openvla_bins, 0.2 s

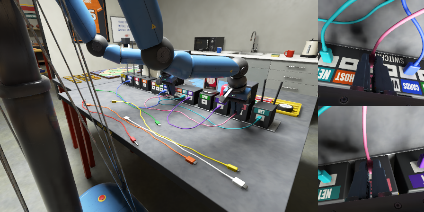R 353 21 748, 29 73 62, -71 -27 65, 10. L 80 -83 1002, 28 74 61, -71 -27 65, 10. Base. Camera 377, -1 -92 -39

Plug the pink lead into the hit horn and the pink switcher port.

130 127 130 128 128 128 1 130 127 131 128 128 128 1 128 128 128
